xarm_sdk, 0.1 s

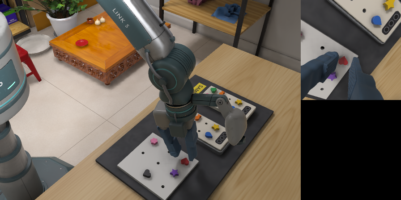R 743 60 53, 22 3 -97, 96 14 22, 25. Camera 885 -396 660, -35 64 -68, 88 48 0
arm.set_servo_cartesian([743.0, 59.8, 53.1, 167.0, -0.1, 98.1])
arm.set_gripper_position(234)

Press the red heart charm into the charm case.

arm.set_servo_cartesian([741.8, 54.6, 49.2, 167.1, -0.1, 98.9])
